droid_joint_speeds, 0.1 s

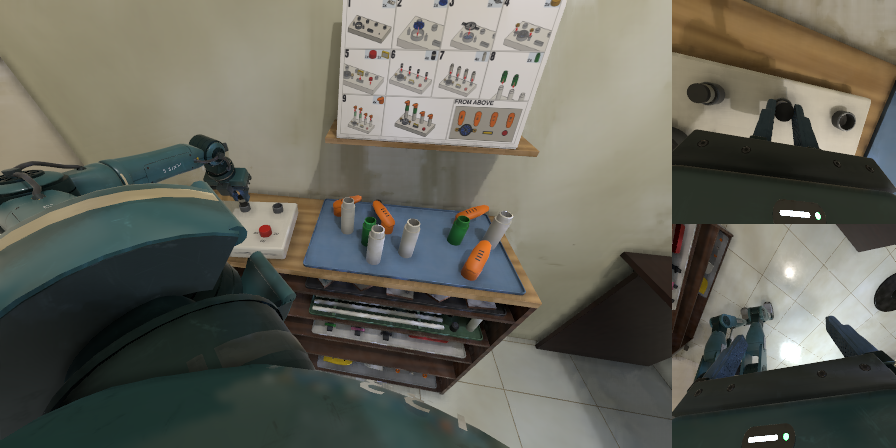R joints 89 92 -67 132 -75 106 -138, 282 -361 257, 0 0 -100, 0 -100 0, 110. L joints 104 114 -111 86 -104 60 22, 259 729 101, 28 28 -92, 72 -70 0, 23. Torso joints 414. Base. Head 49 41. Camera 84 64 530, 49 57 -66, 76 -65 0

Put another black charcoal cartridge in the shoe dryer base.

[0.00, 0.00, 0.00, 0.00, 0.00, 0.00, 0.00, 0.00, -0.02, -0.02, -0.12, -0.03, 0.01, -0.14, 0.02, 0.88, 0.000, 0.000, 0.000, 0.00, 0.00, 0.00]
